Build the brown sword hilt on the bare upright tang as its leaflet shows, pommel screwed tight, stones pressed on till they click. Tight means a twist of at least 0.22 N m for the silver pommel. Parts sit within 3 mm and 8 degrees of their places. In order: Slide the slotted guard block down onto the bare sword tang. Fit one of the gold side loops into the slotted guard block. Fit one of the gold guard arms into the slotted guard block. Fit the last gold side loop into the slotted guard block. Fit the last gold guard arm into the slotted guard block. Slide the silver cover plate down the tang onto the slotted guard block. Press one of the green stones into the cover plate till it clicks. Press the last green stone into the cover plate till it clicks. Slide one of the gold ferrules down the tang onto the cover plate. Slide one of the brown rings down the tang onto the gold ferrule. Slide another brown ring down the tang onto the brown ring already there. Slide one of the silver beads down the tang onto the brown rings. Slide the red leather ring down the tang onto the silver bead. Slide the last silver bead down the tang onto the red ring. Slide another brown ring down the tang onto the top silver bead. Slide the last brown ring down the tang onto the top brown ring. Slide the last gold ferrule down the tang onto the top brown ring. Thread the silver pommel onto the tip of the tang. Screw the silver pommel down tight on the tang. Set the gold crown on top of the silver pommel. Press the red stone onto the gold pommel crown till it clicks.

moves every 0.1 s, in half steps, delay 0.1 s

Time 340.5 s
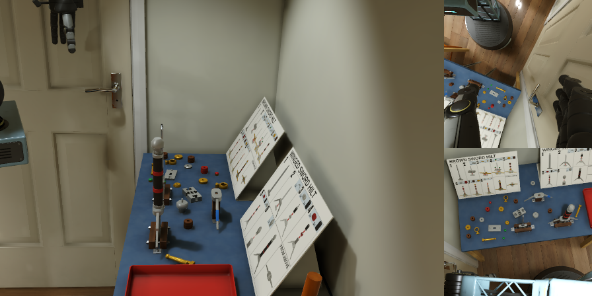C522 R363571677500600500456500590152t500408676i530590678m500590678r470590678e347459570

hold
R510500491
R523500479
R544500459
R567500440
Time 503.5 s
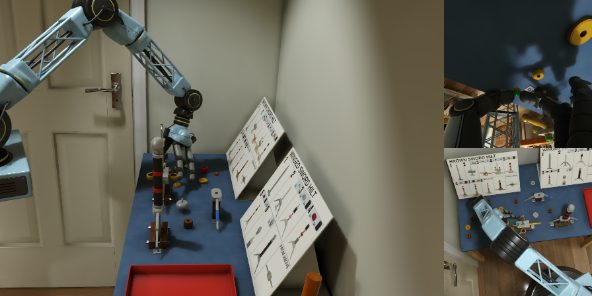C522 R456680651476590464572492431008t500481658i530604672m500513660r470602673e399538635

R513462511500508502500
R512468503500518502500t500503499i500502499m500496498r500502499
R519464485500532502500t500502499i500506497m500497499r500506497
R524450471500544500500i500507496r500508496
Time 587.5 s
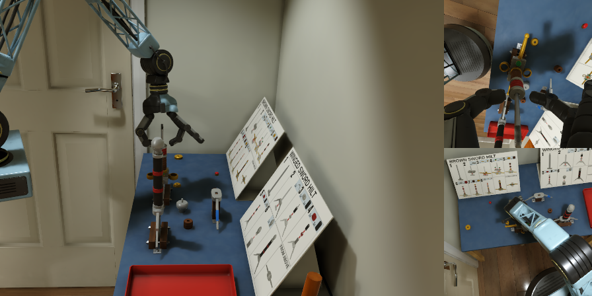C522 R456644618509599486596495529042t500466658i530625657m500531660r470625657e377494586

R512492465500512500500
R521502451500520498500
R530514430502528498500
R541530415502538500500
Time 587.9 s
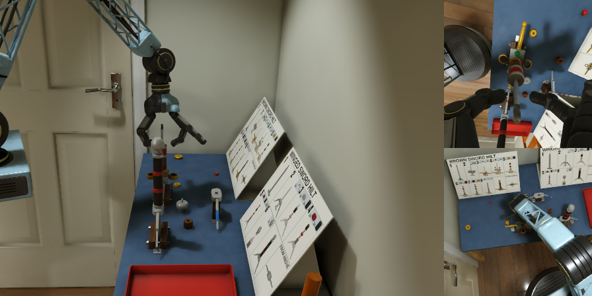C522 R458642612508599485597495523042t500466658i530625657m500531660r470625657e377493583

R549542407502544500500
R551554409500548498500
R549562413500548498500
R548572423500548498500
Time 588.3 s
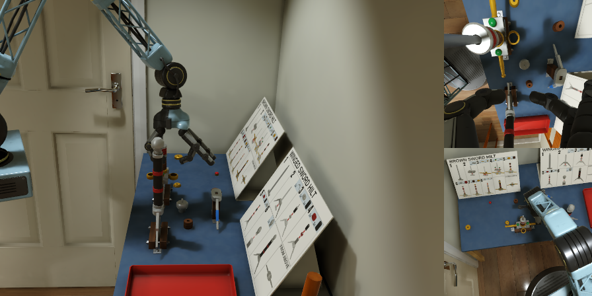C522 R467650591504599485599494490042t500466658i530625657m500531660r470625657e387497583

R544578431500550498500
R540582439500550496500
R535584450500548496500
R526578464500542496500
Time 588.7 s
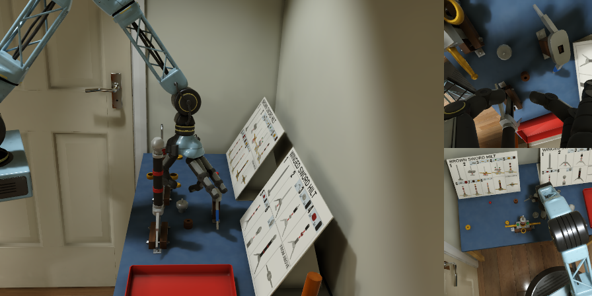C522 R476664578499599484591494460042t500466658i530625657m500531660r470625657e404508586

R517566477500536498500
R509546489500526498500
R504530494500516498500
R500514498
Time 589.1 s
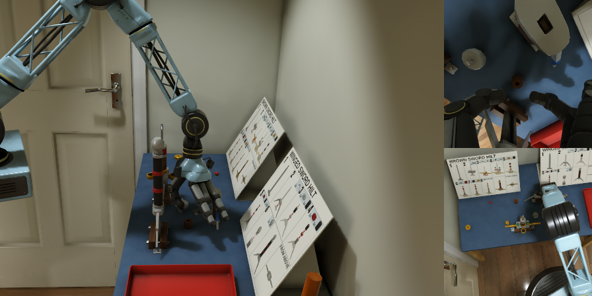C522 R481680571496599484574493433042t500466658i530625657m500531660r470625657e416518589

hold
hold
hold
R500514500t500502500m500499500
R500528500
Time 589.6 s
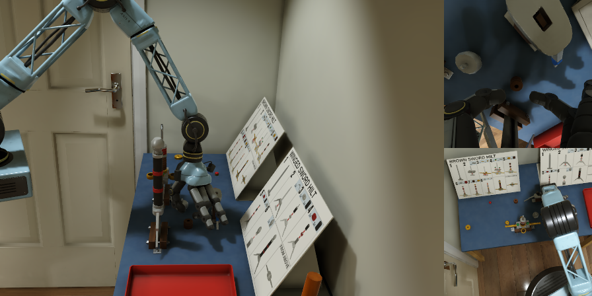C522 R481682570496599485572492431042t500466658i530625657m500531660r470625657e417519589

R500536500
R500532500
R500526500
R500520500
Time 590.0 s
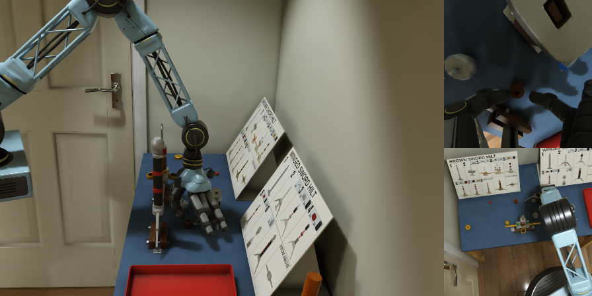C522 R481689570496599484572492431040t500467658i530625657m500531660r470625657e420523590

R500514500
R500510500
R500506500
hold
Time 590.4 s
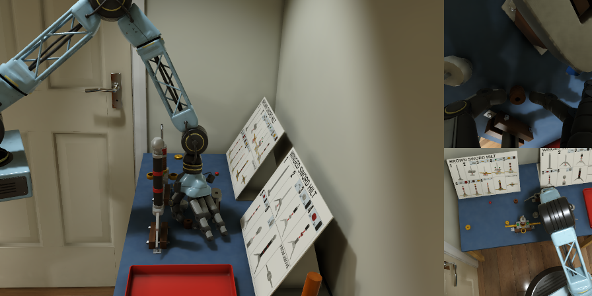C522 R480692570496599485572492432040t500467658i530625657m500530660r470625657e422525591

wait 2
Rt500503500m500496500
Rt500505500m500495500
Rm500495500
Rt500504500m500495500
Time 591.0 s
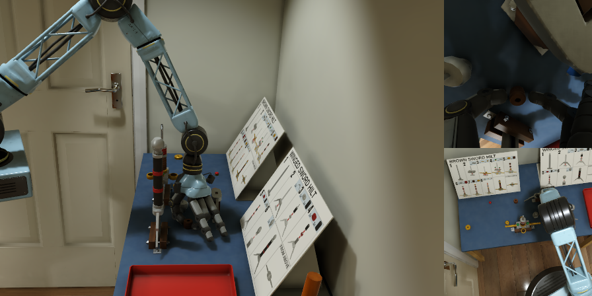C522 R481692570496599485572492432035t500469658i530625657m500528660r470625657e423525591

Rt500503500m500495500
Rt500503500m500495500
Rt500503500m500495500
Rt500499499m500498499
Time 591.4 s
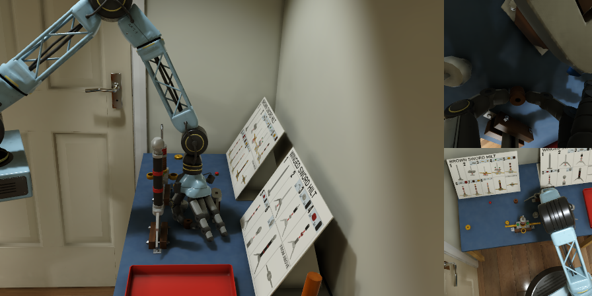C522 R481692570496599485572492432027t500473658i530625657m500523661r470625657e422525591

Rt500501498i500497503m500496497r500497503
Rt500502498i500493506m500494496r500493506
Ri500493506m500495497r500493506
Rt500504499i500492506m500495499r500492506
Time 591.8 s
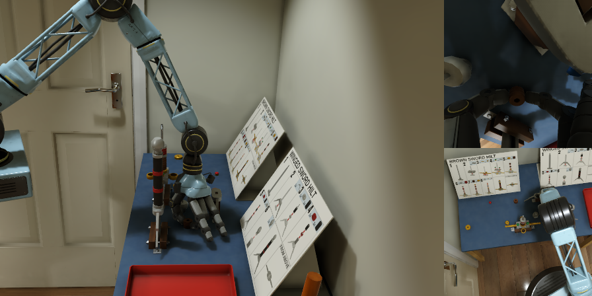C522 R481692570496599485573492432025t500473657i530622659m500521659r470622659e422525591

R500496500i500492506m500495499r500492506
R500490500i500492506r500492506
R500482500t500504499i500492505m500494498r500492505
R500472500i500492505r500492505
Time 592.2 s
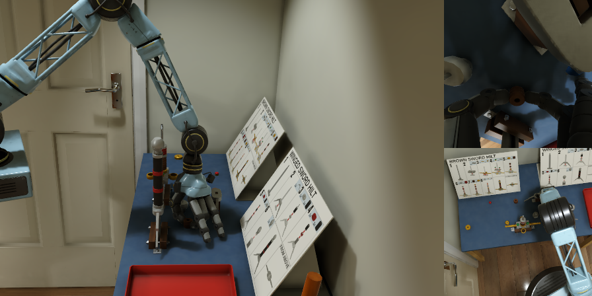C522 R481692570496599485572492432024t500473657i530614666m500521660r470614666e422525590

R496452504i500493504r500492505
R489426511i500492504r500492505
R477402517
R469384526i500494503r500496502
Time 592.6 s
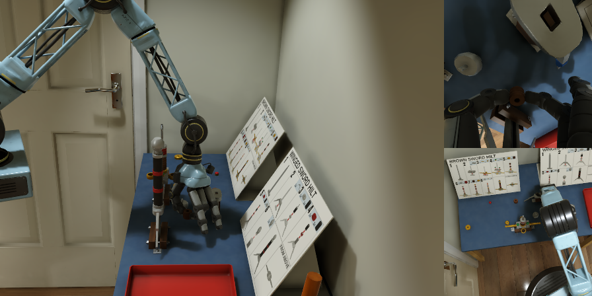C522 R480682571496599485573492432024t500474658i530604672m500521660r470604672e416518590

R466376532i500494503
R462374538
R461376546r500498500
R457380553
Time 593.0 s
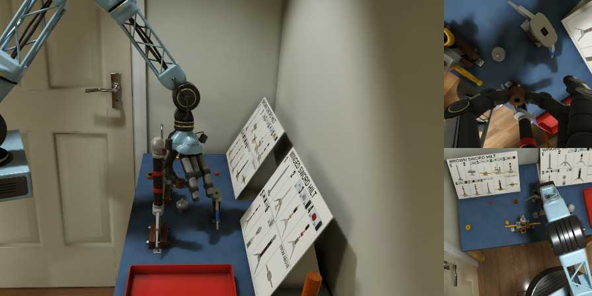C522 R474660577497599485572492431024t500474658i530597675m500521660r470599675e396503588

R456386563i500499500r500497501
R454394571r500497501
R455406585
R458422597
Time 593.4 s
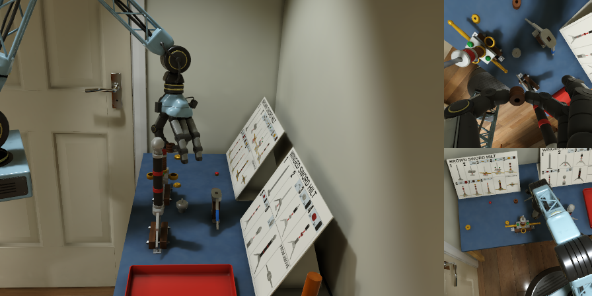C522 R464633590497599485572491431024t500474658i530595676m500521660r470597675e376493583

R464444600500500504500
R473468592
R482486573
R491500553
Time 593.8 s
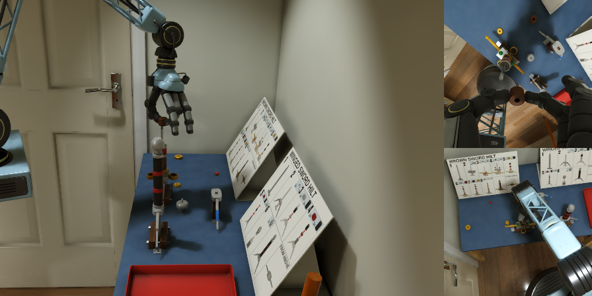C522 R456620610496599485572492431024t500474658i530595676m500521660r470595676e368490583

R496502530
R499502512
R500500502500500500500
hold
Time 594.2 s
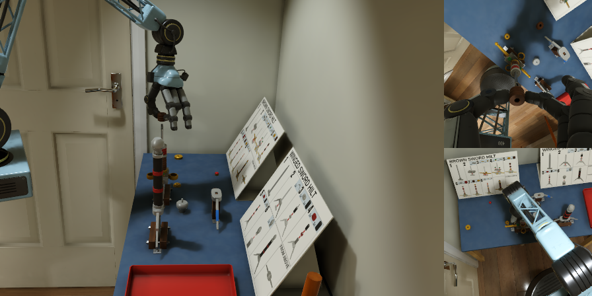C522 R455620618496599485572492431024t500474658i530595676m500521660r470595676e368491586

hold
R500504498502500502500
R500510498
R502512500
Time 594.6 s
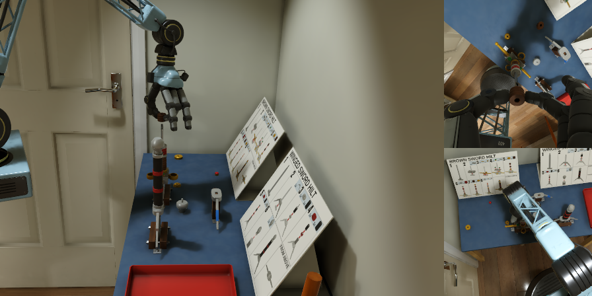C522 R455621617495599485572493431024t500474658i530595676m500521660r470595676e369491586

R500512502
R498510500
R498510498
R500510500
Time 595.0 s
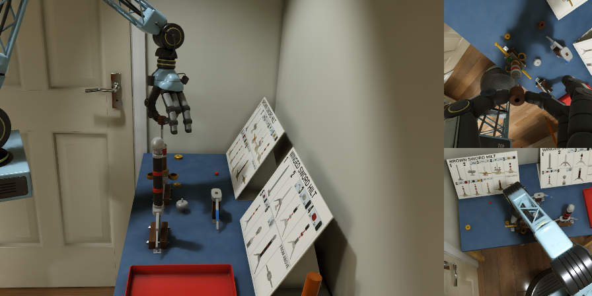C522 R455623617495599485572493431024t500474658i530595676m500521660r470595676e370492587

R500514500
R500520500
R500526500
R500536500
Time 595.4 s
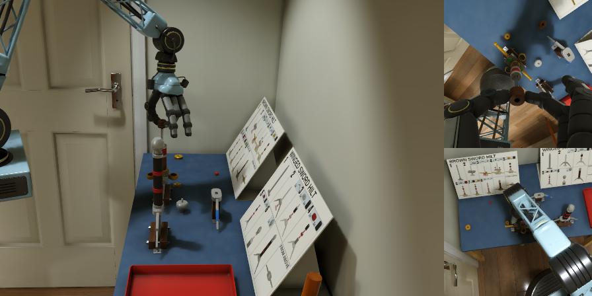C522 R455627617495599485572494431024t500474658i530595676m500521660r470595676e371492588

R500544500
R500548500
R500548500
R500540498
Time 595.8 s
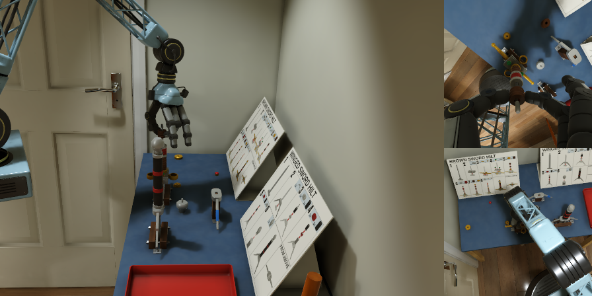C522 R455636618495599485572494431024t500474658i530595676m500521660r470595676e374495592

R500528498
R500516498
R500510500
hold
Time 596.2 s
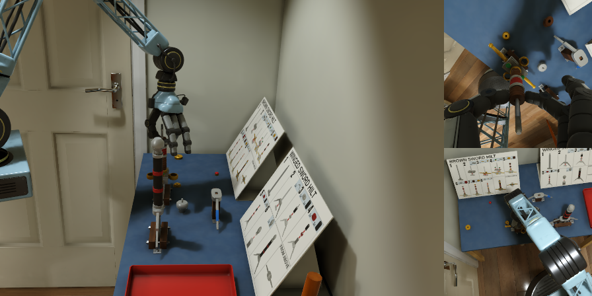C522 R455641617495599485572494431024t500474658i530595676m500521660r470595676e377497594

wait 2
Rt500503499m500495498
Rt500501500m500498500
Rt500499500m500501500
hold
Rt500499500m500501500
Rt500498500m500501500
Rt500496500m500503500
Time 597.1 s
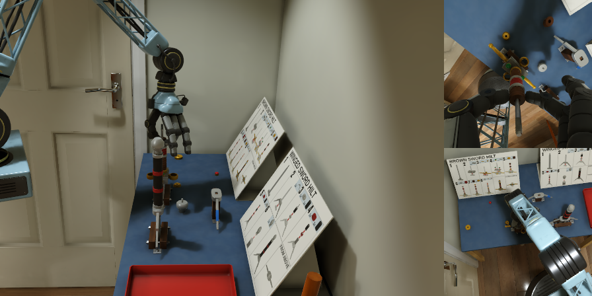C522 R455642617495599485572494431027t500472658i530595676m500522660r470595676e377497595

Rt500492501i500510495m500509499r500510495
Rt500494500i500517491m500508500r500517491
Rt500497500i500517491r500517491
Ri500516489m500502500r500519487
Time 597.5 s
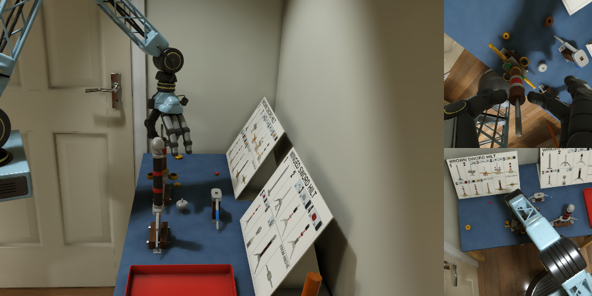C522 R455642617495599485572494431038t500467658i530602672m500529660r470602672e377497595

Rt500501500i500514489r500514490
Ri500512491r500511491
Rr500506495
Ri500504497
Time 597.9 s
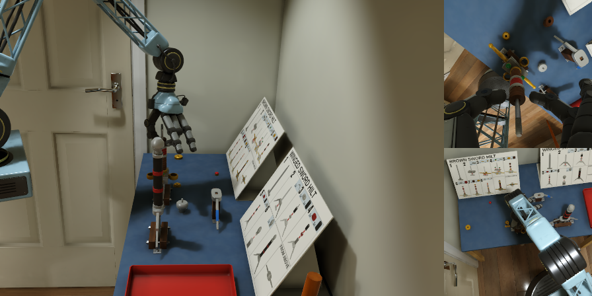C522 R455642617495599485572494431041t500467658i530621660m500531660r470622660e377497595

hold
Rr500501499
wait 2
R506492508
R515484515
R519480519
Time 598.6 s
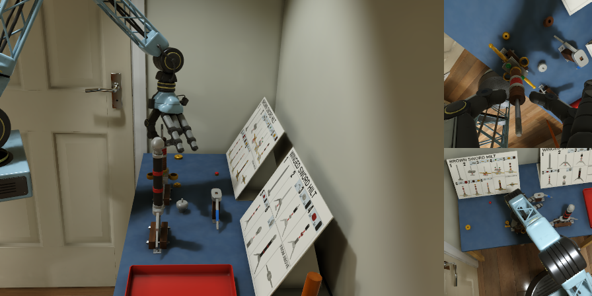C522 R456641618495599485572494431040t500467658i530625657m500531660r470624657e377497595

R523484519
R539502516500502500500
R557524515500504500500
R583548515500506500500
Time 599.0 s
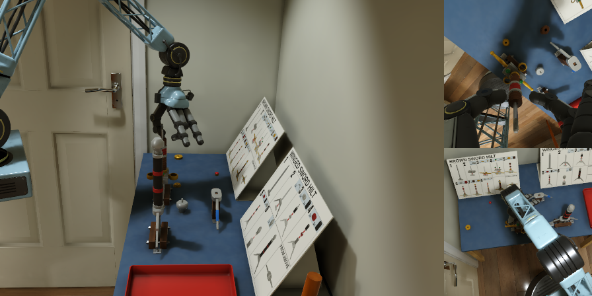C522 R461639622495599485572493431040t500467658i530625657m500531660r470624657e380499597

R601564516500508500500
R611578513500510500500
R611584511500512498500
R601594508502514498500
